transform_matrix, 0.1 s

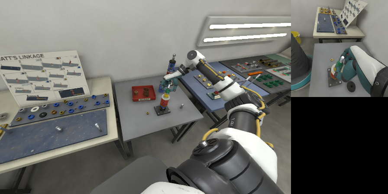R 399 -418 211, -30 30 -91, 71 71 0, 11, tips 17 27 107, 18 61 109, 7 45 63, -10 43 55, -22 42 51. Base. Head -32 43. Camera 104 -50 636, 56 -39 -74, -53 -85 4
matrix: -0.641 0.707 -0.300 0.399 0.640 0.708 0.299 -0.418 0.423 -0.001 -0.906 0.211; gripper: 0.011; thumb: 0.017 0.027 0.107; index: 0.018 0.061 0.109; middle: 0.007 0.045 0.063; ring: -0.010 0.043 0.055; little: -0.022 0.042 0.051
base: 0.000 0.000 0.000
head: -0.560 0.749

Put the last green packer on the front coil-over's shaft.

matrix: -0.641 0.707 -0.300 0.399 0.641 0.708 0.298 -0.417 0.423 -0.001 -0.906 0.207; gripper: 0.000; thumb: 0.017 0.030 0.105; index: 0.019 0.052 0.104; ring: -0.011 0.042 0.056; little: -0.022 0.042 0.050
head: -0.558 0.749
